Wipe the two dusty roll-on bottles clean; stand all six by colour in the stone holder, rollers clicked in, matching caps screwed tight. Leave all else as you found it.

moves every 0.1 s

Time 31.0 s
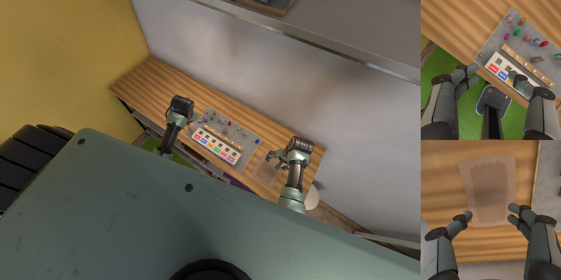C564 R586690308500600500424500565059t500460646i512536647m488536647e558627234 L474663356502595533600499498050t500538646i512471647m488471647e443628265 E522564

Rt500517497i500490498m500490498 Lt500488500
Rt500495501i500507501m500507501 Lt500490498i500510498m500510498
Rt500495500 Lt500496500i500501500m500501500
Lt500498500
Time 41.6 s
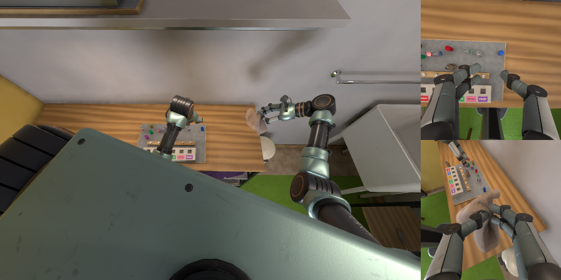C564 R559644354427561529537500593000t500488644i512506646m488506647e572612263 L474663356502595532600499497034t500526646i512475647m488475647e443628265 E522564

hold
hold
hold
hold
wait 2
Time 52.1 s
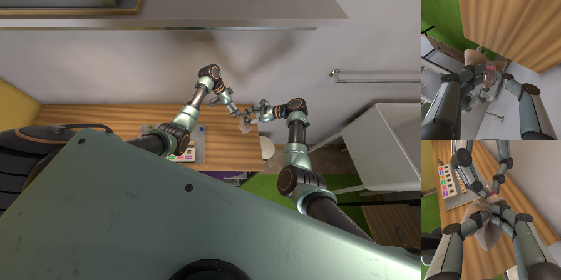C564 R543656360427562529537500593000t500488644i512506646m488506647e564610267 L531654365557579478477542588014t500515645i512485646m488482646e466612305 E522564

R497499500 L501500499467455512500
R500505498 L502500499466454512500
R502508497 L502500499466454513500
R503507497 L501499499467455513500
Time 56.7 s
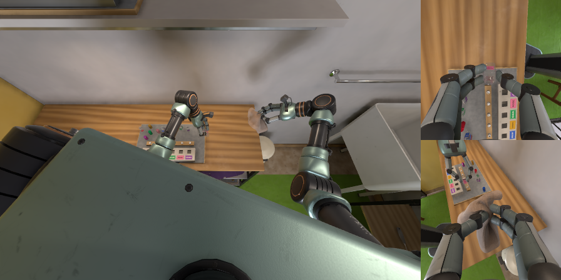C564 R559643354427561529537500593000t500488644i512506646m488506647e573612263 L489674346528595490493491401014t500515645i512484646m488482646e443627278 E522564

L457521479504500511500
L456521479504501511500
L456521478504501510500
L457521478504500510500
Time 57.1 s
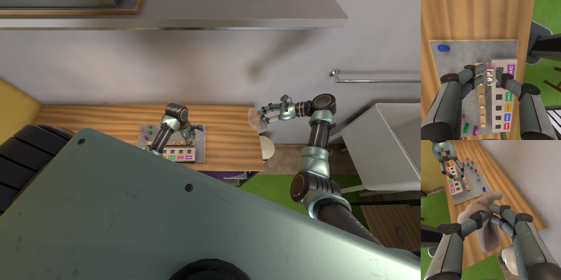C564 R559644354427561529537500593000t500488644i512506646m488506647e573612263 L472681338514599494494495400014t500515645i512484646m488482646e431627267 E522564

L458522479504500510500
L464521482503500509500
L478519489502500505500
L491518495501500502500
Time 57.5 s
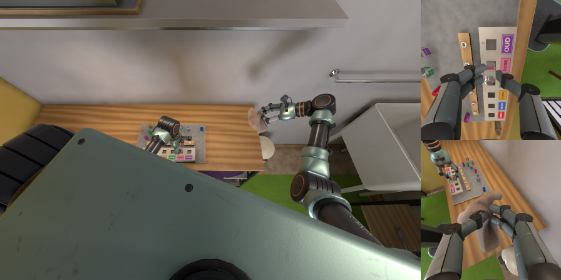C564 R560643354427562529537500593000t500488644i512506646m488506647e573612263 L455691330501600500494500400014t500515645i512484646m488482646e422625258 E522564

L498515498
L501510499
L501505500
L500502500
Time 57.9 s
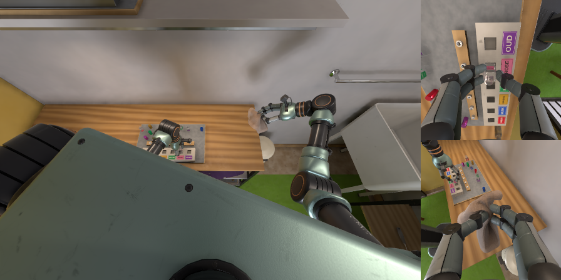C564 R560644354427562529537500593000t500488644i512506646m488506647e573612263 L454696330500600500494500400014t500515645i512484646m488482646e423625258 E522564

hold
hold
L500508500
L500513500
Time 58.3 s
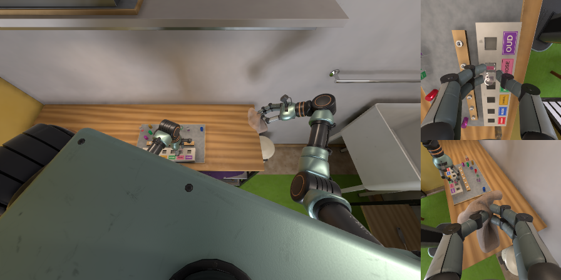C564 R560643354427562529537500593000t500488644i512506646m488506647e573612263 L454697330500600500494500400014t500515645i512485646m488482646e424625258 E522564

L500510499
hold
hold
L500502500
Lt500484493i500511496m500513496
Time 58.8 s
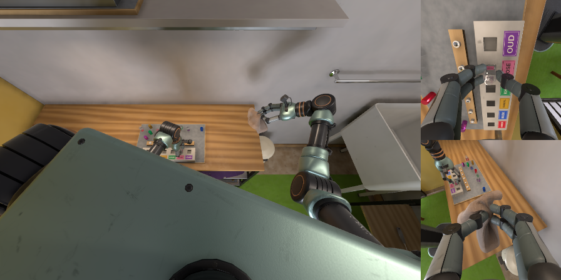C564 R560643354427562529537500593000t500488644i512506646m488506647e573612263 L454699330500600500494500400014t500515645i512485646m488482646e425625258 E522564

Lt500495498i500504499m500504499
Lt500501500i500499500m500499500
Lt500502500i500498500m500498500
Lt500503500i500496500m500496500
Lt500503500i500495500m500496500
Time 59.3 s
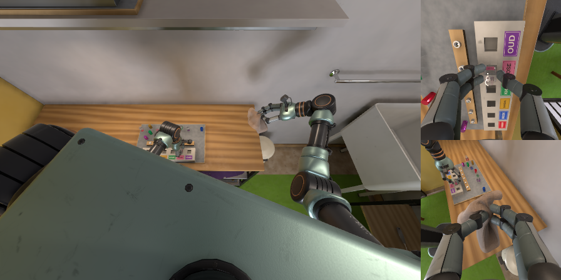C564 R560644354427562529537500593000t500488644i512506646m488506647e573612263 L454699330500600500494500400020t500518645i512483646m488480646e425625258 E522564

Lt500509500i500493500m500493500
Lm500496500
Lt500506500m500498500
Lt500502500
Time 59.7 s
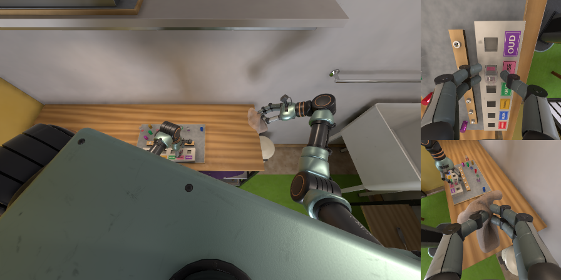C564 R560643354427562529537500593000t500488644i512506646m488506647e573612263 L454699330500600500494500400033t500526646i512477646m488475646e425625258 E522564

hold
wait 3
L500498499
L500487499
L497477499500499500500
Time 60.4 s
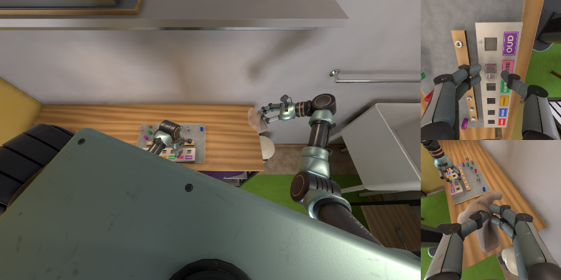C564 R560644354427562529537500593000t500488644i512506646m488506647e573612263 L454695330500600500494500400034t500526646i512476646m488475646e424625258 E522564

L486473498500493500500
L473475497500485500500
L460485496500478500500
L451495495500473500500
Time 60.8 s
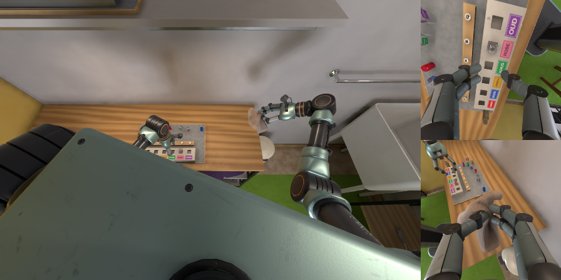C564 R560643354427561529537500593000t500488644i512506646m488506647e573612263 L442687329500600500519500402034t500526646i512476646m488475646e408619259 E522564

L446500494500471500500
L446501494500470500500
L446501494500470500500
L446501494500470500500
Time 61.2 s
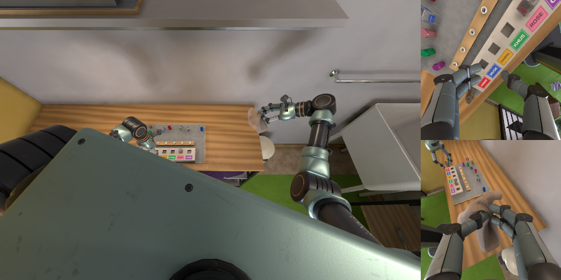C564 R560643354427561529537500593000t500488644i512506646m488506647e573612263 L419687326500600500559500419034t500526646i512476646m488475646e383599263 E522564

L447501494500470500500
L447501495500470500500
L447501495500470500500
L450502495500472500500
